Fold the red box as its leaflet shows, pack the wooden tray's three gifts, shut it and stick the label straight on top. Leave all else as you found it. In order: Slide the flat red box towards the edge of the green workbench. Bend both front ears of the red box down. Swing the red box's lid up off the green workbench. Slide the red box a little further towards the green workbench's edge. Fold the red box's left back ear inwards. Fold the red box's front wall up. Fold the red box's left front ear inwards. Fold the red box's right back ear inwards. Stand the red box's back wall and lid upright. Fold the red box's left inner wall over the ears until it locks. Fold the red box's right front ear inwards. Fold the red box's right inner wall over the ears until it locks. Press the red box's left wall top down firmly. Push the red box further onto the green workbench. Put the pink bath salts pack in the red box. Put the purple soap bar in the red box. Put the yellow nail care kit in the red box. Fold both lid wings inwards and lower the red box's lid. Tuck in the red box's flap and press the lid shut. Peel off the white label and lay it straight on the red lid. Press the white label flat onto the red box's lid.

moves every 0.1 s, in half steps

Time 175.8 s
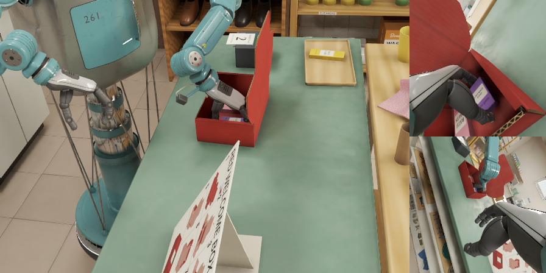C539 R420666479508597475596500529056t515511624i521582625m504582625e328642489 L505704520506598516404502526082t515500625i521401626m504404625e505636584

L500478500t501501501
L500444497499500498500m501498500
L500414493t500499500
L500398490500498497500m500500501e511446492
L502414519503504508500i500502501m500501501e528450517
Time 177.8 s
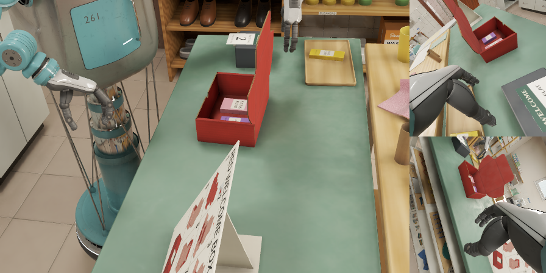C539 R420666479508597475596500529056t515511624i521582625m504582625e328642489 L552682598493599513501488599088t515505625i521403627m504401625e515616669

L619522551467540450500
L620522552469540446500
L602520546477534452500
L567514529486522468500
L534508515492512483500
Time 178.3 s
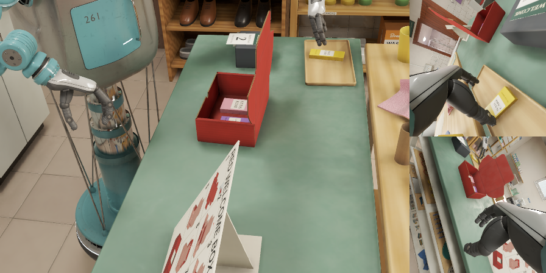C539 R420666479508597475596500529056t515511624i521582625m504582625e328642489 L581687608532594485530505595088t515505625i521403627m504401625e516620667

hold
hold
hold
L513518500502504499500t500497499i500497498m500505500
L526538501502508499500
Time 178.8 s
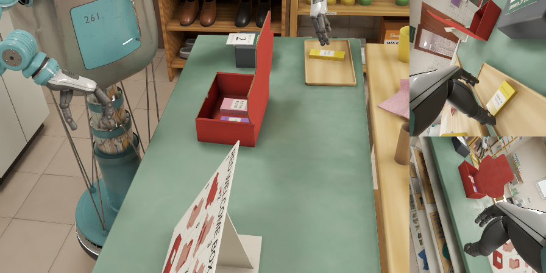C539 R420666479508597475596500529056t515511624i521582625m504582625e328642489 L583688609534592483533505594086t515504625i521404627m504402625e516622665

L524556499t500497499i500497498m500505500
L517562500500504500500t500495500m500505500
L508556501t500493500m500505500
L503544500t500493500i501495498m500505500
L500526500t500494500i501492498m500505500
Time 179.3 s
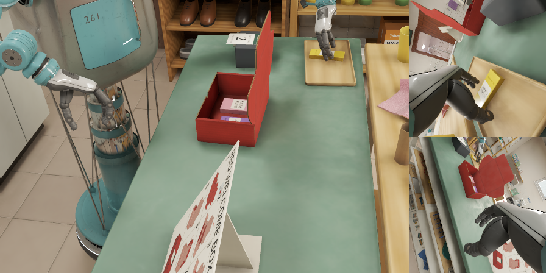C539 R420666479508597475596500529056t515511624i521582625m504582625e328642489 L587702609533592481537505593073t515495624i521405627m504410625e519633652

Lt500494500m500505500
Lt501494500m500505500
Lm500505500
Lt501495500m500505500
Lt501495500m500505500
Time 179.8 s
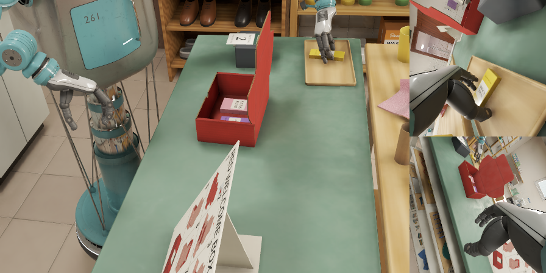C539 R420666479508597475596500529056t515511624i521582625m504582625e328642489 L587703609534592482536505593068t514491624i522397625m504418625e519633652

Lm500505500
Lt501496500m500505500
Lt501496501m500505500
Lt501496501m500505500
Lt501496500m500505500
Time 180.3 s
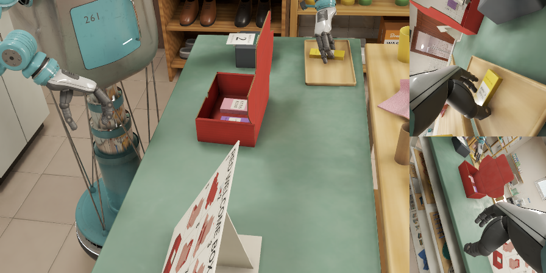C539 R420666479508597475596500529056t515511624i521582625m504582625e328642489 L587703609534592482536505593061t514487625i522397625m504426625e519633652

Lt501497500m500505500
Lt501497500m500505500
Lt501497500m500505500
Lm500505500
Lt501498500i500502501m500501500
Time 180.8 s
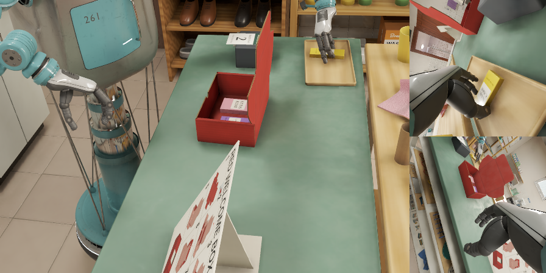C539 R420666479508597475596500529056t515511624i521582625m504582625e328642489 L587703609534592482536505593057t514486625i522397625m504432626e519633652

Lt502489499i499507502m500502499
Lt502481497i499512503m500505498
Lt502479496i499512502m500506497
Li500509501m501511496
Li500506500m501514496
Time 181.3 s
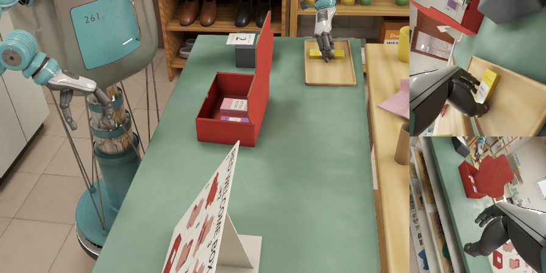C539 R420666479508597475596500529056t515511624i521582625m504582625e328642489 L587703609534592482536505593044t515479624i520412628m504429626e519633652

L503494500m501515495
L507482502498500501500t500485497i500502500m501516495
L503464500500500500500t499485497i500501500
L485448494507500500500
L461448482516500498500
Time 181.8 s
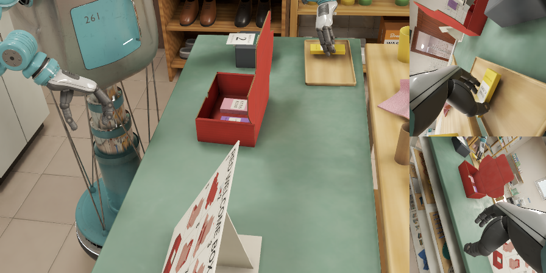C539 R420666479507597475596500529056t515511624i521582625m504582625e328642489 L587696609534593484536503593042t516479624i520415628m504429626e519629656

L440460470523498498500
L427470463528498497500
L420470457530498497500t498484497i500501500m500516495
L403460448536496498500
L387450440539494498500
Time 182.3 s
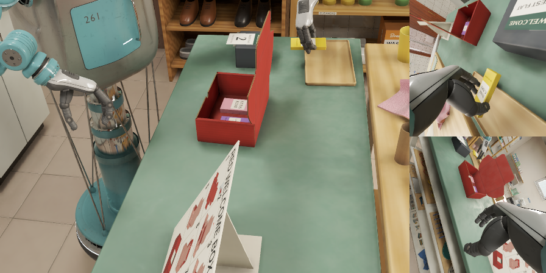C539 R420666479507597475596500529056t515511624i521582625m504582625e328642489 L567687600537593510534477591039t516477624i520416628m504431626e515618667

L379450439537494499500t501482496i500502499m501513496e513490478
L374460442534494505500e521496459
L369478449528498511500i500502499m501516494
L363494451523504518500i500502499m501520493
L365498441508506517500
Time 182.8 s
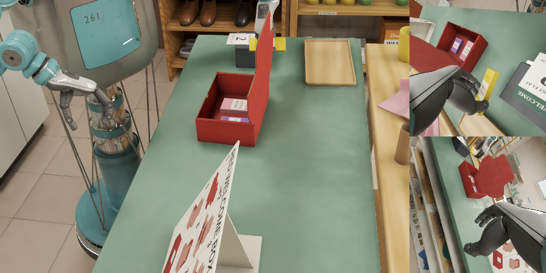C539 R420666479507597475596500529056t515511624i521582625m504582625e328642489 L533678586532588536534454582035t517474624i520418627m504429628e520618658

L377496423490506513500t499484496i500502500m501521493
L404492400466506505500
L433490378446506498500
L459498366435494494500
L473510368435482494500e499542463
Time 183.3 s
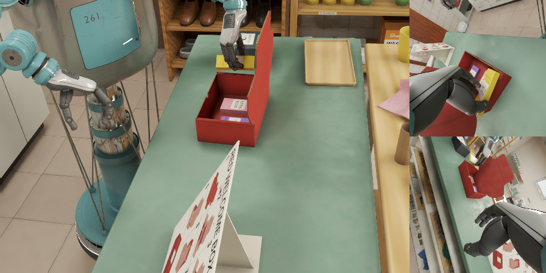C539 R420666479507597475596500529056t515511624i521582625m504582625e328642489 L511677558532595505537483591034t517474624i520419627m504430629e523625646

L485512401451482495500e497538467
L495510441470488497500
L501506474486494498500
Lt498487497i500499500
Lt498490497i501496499m501519492
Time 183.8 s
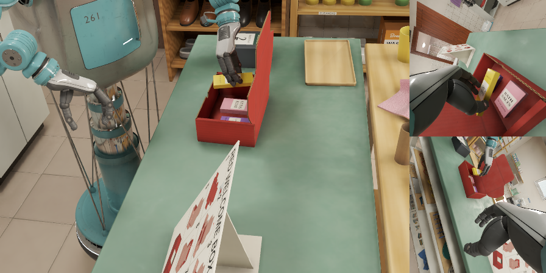C539 R420666479507597475596500529056t515511624i521582625m504582625e328642489 L509679542535593485528505596035t517474624i520419627m504430629e522631641

Lt498490498i500497500
Lt498495499i500494500m501516494
Lt498493499
L500504500m501514494
L497518500t499490498
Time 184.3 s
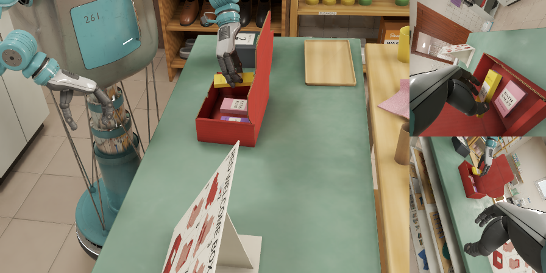C539 R420666479508597475596500529056t515511624i521582625m504582625e328642489 L509679542535593485528505596041t515478625i521413626m504433628e522631641

L496538501500498500500
L497562502t499488498
L498576501t500485497i500502500
L498568501t500483496i500504500m501514494
L500552500t500482496i500505500m501515494
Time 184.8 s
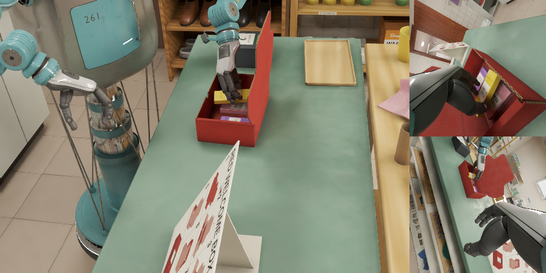C539 R420666479507597475596500529056t515511624i521582625m504582625e328642489 L508694542535593485527505596040t516478624i521414626m503432628e520638640

L500538500t499485497i500502500
L500528500t499492499i500496500m501514495
L500520503t499490498i500496500m501514494
L500518503t500486497i500499500m501513496
Lt501483496i500503500
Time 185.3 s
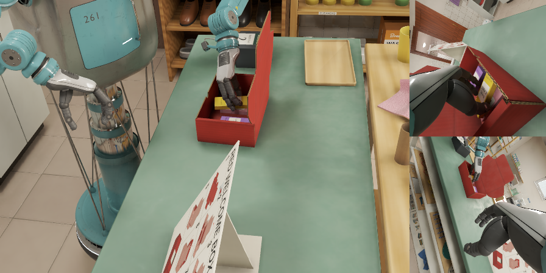C539 R420666479508597475596500529056t515511624i521582625m504582625e328642489 L508698542536592483527507596041t516480625i521413627m503433627e519641640

Lt501481495i500504500m502513496
Lt501479495i500505500m502514496
L506516505504508502500t501478494i500505500m502515495
L515516506505522504500m502516495
L520520507505526504500
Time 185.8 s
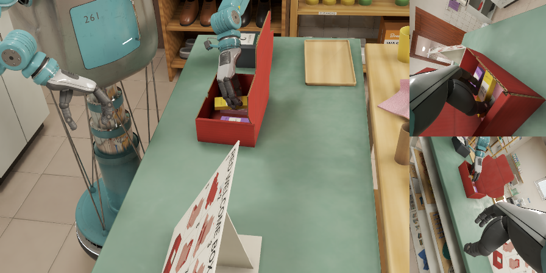C539 R420666479508597475596500529056t515511624i521582625m504582625e328642489 L509698542534592481534507594036t519477624i521420627m503432627e520639641

L522524506506520501500t497480495
L519526506504510499500t497480495
hold
hold
hold
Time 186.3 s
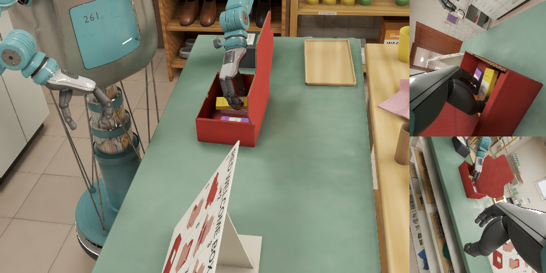C539 R420666479508597475596500529056t515511624i521582625m504582625e328642489 L510698542532592476544509589035t520475624i521419627m503431628e521636642

R507500500498498501500t500507500i500494500m500495500 L508520504t498490498i500501500m501509498
R512498499497494502500t500513500i500489500m500489500 L506512501t500501500i500501500m500501500
R521496502492484506500t500513500i500488500m500488500 L503506498i500499500m500499500
R529494505487472512500t500510500i500488500m500488500 L502502499t500501500i500498500m500498500
R536494508484464515500t500501500i500498500m500499500 Lt499501500i500497500m500497500
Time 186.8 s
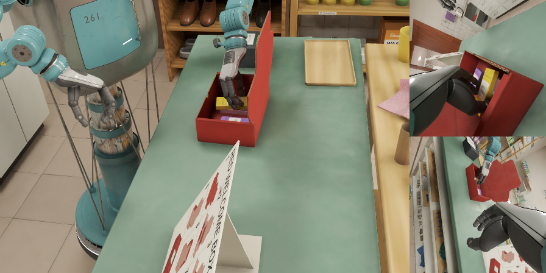C539 R425665480506595469590508543027t515525624i521568625m504568625e335644486 L510698542532592478543506590039t521477624i521418627m503430627e521636641

R539492508481460514500t501514497i500491498m500496499 L502502499503500500500t499503500i500497500m500496500
R539492508481460514500t500501500i500497500m500497500 Lt497510500i500493499m501487499
R538492507482460513500t500501501 L500498500t496511500i500493499m501484498
R538492507484460512500t500507498i500495499m500497499 L500474500i500496499
R536492508484458512500t500499500i500501500m500499500 L502444499t497505500i500501499m501496499e510468503
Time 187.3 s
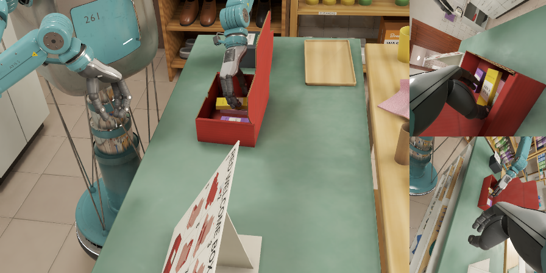C539 R435662481509590457566527570015t516533623i521561624m504564624e353643481 L511695542532592479543506590062t517488624i521410626m504414625e521635641

R535490506484458512500t500498501 L506414501498496501500i500503500m501501500
R535492506486460511500i500503501 L508404501i500504500m500502500
R535492506486460511500 L492432493508514497500i500504500
R534492505486458511500 L475470486517536492500m500501500
R534492502486458511500 L464480482523552490500
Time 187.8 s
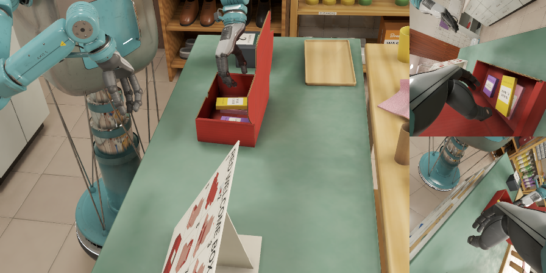C539 R444660482518585450532543584021t515529625i521565625m504565625e368639479 L508678540532593481556498583060t515490624i521416625m504416625e524626639

R534492502486458511500 L464474485523560490500
R534490502486458511500e544466495 L465468487521562492500
R534490502486458511500e539460495 L467468490520562493500
R533492500487458510500e539462498 L471466492518562494500
R533492500488458511500e537458499 L472466493516562495500
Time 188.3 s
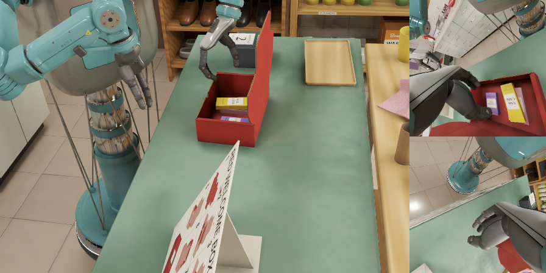C539 R454657482529581449494555583021t515529625i521565625m504565625e379631479 L499670537528594481591481537060t515490624i521416625m504416625e525620623

R532490499488458511500e537454499 L473468498516562498500
R532490496488458511500e536450501 L476466498514564499500
R530492497490460513500 L480466500513566500500
R525490496491464512500e533466507 L483466500514562502500
R516494498495476506500e518472504 L488474501510546503500
